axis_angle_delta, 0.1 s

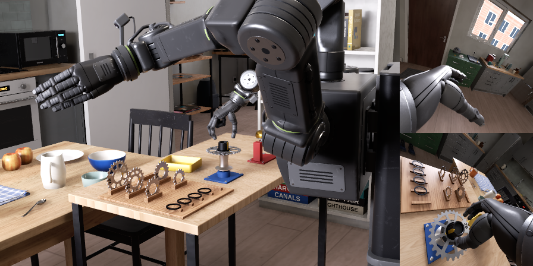R 480 -452 138, 0 0 -100, 87 50 0, 49, tips 12 9 104, 20 70 105, 5 71 105, -9 34 51, -18 34 46. L 450 405 425, 89 4 -45, 4 -100 0, 81, tips 13 10 103, 18 -89 104, 3 -89 105, -11 -90 102, -24 -88 86. Base. Camera -186 1182 567, 41 -88 -23, -91 -41 -3

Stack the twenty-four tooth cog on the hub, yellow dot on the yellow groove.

right position: 0.0 0.1 0.9; gripper: 4.9; thumb: 0.0 0.0 0.0; index: 0.0 0.1 0.0; middle: 0.0 0.0 0.0; ring: 0.0 0.0 0.2; little: 0.0 0.0 0.2
left position: 0.0 0.0 0.0; rotation: -0.33 -0.93 0.13 0.1
base: 0.0 0.0 0.0
